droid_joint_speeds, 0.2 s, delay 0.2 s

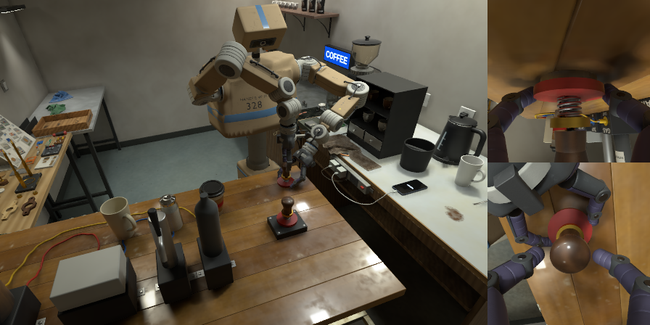R joints 129 -5 -132 97 -41 33 -143, 375 -80 1199, -1 -1 -100, 91 -42 0, 49, tips 0 -33 145, 0 33 147. L joints 79 16 -102 95 -28 -3 -14, 376 -79 1117, 6 -74 -67, 100 8 0, 60, tips 0 39 145, 0 -38 146. Torso joints 725. Base. Camera 1134 -643 1829, -75 37 -55, 47 88 -5

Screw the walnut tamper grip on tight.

[0.01, 0.01, 0.01, 0.02, 0.00, 0.00, 0.00, 0.66, 0.000, 0.018, 0.005, 0.000, -0.025, 0.000, 0.00, 0.00, 0.00, 0.00, 0.00, 0.00, 0.00, 0.64, 0.000, 0.000, 0.000, 0.000, 0.000, 0.000, 0.000, 0.000, 0.000, 0.00]
